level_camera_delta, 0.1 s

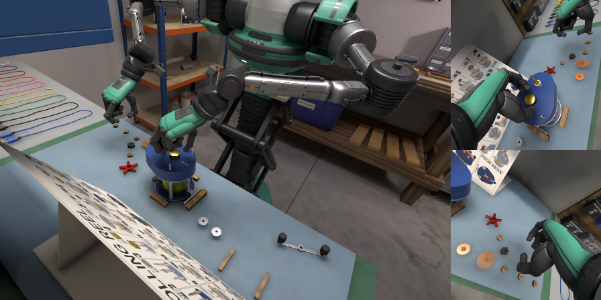R -280 412 642, 0 100 0, -57 0 -82, 18, tips 17 24 106, 17 70 108, 7 43 74, -10 41 66, -21 39 59. L -83 362 463, -5 99 9, 98 3 22, 40, tips 15 -20 124, 24 -74 125, 6 -75 125, -10 -41 61, -21 -39 55. Base. Camera 525, 8 60 79, 99 -12 0

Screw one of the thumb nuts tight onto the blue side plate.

R500500500500500500501t500500500m500500499r500500500l500500499 L500493500500500500501t500501501i500500500m500500499r500501505l500500503 B500500500
